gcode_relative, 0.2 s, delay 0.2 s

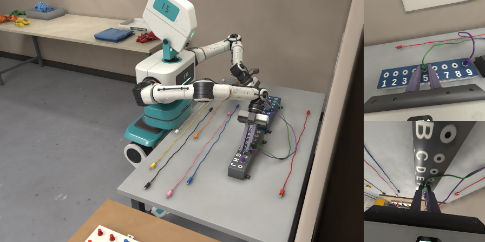R 532 -205 67, 0 -71 -71, 100 0 1, 14. L 535 215 73, 73 1 -69, 0 -100 -1, 23. Base. Camera 817 -1352 923, -39 76 -52, 89 45 -2

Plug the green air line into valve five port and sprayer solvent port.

T1 G91 G1 X0.0 Y0.0 Z0.0 A0.0 B0.0 C0.0 S29.4
